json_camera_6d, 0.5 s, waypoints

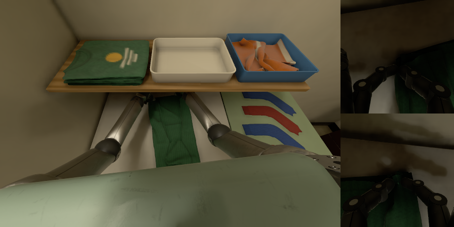R 86 -155 951, 2 3 100, 98 -19 -2, 9, tips 0 -14 145, 23 102 129, 0 13 147, -23 100 132. L -164 -112 923, -4 3 100, 98 21 3, 0, tips 0 11 144, 23 -84 143, 0 -6 146, -23 -86 142. Base. Head -6 59. Camera 1510, 0 -52 -86
{"right": {"position": [0.086, -0.155, 0.951], "rotation": [-0.188, -0.981, 0.037, 0.982, -0.189, -0.017], "gripper": 0.009, "thumb": [0.000, -0.014, 0.145], "index": [0.023, 0.102, 0.129], "middle": [0.000, 0.013, 0.147], "ring": [-0.023, 0.100, 0.132]}, "left": {"position": [-0.164, -0.112, 0.923], "rotation": [0.206, -0.978, 0.040, 0.978, 0.207, 0.028], "gripper": 0.000, "thumb": [0.000, 0.011, 0.144], "index": [0.023, -0.084, 0.143], "middle": [0.000, -0.006, 0.146], "ring": [-0.023, -0.086, 0.142]}, "base": [0.000, 0.000, 0.000], "head": [-0.110, 1.026]}

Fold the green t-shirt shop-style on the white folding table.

{"right": {"position": [0.087, -0.155, 0.952], "rotation": [-0.201, -0.979, 0.035, 0.978, -0.203, -0.040], "gripper": 0.000, "thumb": [0.000, -0.005, 0.145], "index": [0.023, 0.103, 0.129], "middle": [0.000, 0.002, 0.147], "ring": [-0.023, 0.103, 0.129]}, "left": {"position": [-0.164, -0.112, 0.923], "rotation": [0.207, -0.978, 0.040, 0.978, 0.208, 0.028], "gripper": 0.000, "thumb": [0.000, -0.020, 0.124], "index": [0.023, -0.089, 0.140], "middle": [0.000, 0.038, 0.110], "ring": [-0.023, -0.087, 0.141]}, "base": [0.000, 0.000, 0.000], "head": [-0.110, 1.026]}
